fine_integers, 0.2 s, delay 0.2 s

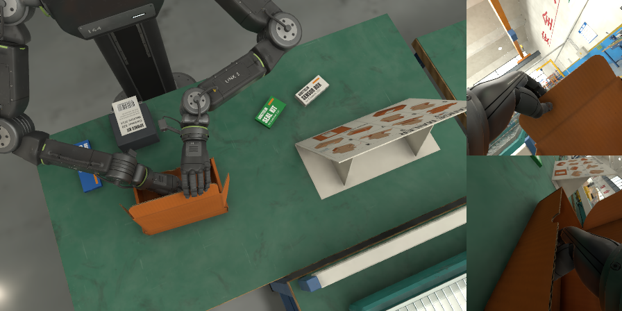R 511 -43 816, 27 -5 -96, 29 96 3, 39, tips 12 13 104, 17 66 105, 3 65 105, -10 66 102, -23 67 92. L 594 16 1078, 68 -29 -68, -65 21 -73, 1, tips 13 -33 103, 18 -48 106, 3 -44 104, -10 -41 103, -23 -44 92. Base. Camera 801 36 1927, -28 12 -95, 38 93 0
51092,-4279,81571,4294,28331,-136,3943,1178,1349,10424,1745,6568,10533,341,6535,10544,-1047,6640,10203,-2308,6737,9156,59374,1640,107808,-14715,20773,-9457,104,1333,-3259,10344,1815,-4824,10581,305,-4422,10416,-1037,-4141,10253,-2291,-4387,9182,0,0,0

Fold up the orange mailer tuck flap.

51026,-4578,79775,4303,28437,-353,4398,1888,1118,10602,2048,6999,10600,337,6554,10548,-1050,6624,10201,-2302,6724,9158,57920,1798,105655,-13620,19401,-10990,0,1399,-4132,10019,1715,-3924,10281,319,-4270,10344,-1040,-3856,10161,-2235,-4363,9158,2,8,1
